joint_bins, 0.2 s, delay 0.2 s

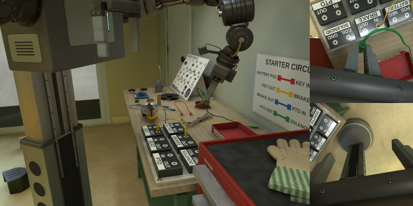R joints 140 26 -115 141 -54 27 -156, 343 -178 420, 0 0 -100, 0 -100 0, 110. L joints 100 18 -117 94 -72 32 -14, 453 168 235, -42 -2 -91, -6 100 0, 11. Torso joints 875. Base. Camera 630 -616 454, -42 86 -29, 90 42 -3

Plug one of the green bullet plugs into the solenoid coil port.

128 128 128 128 128 128 128 255 111 124 128 107 132 143 130 1 128 128 128 128
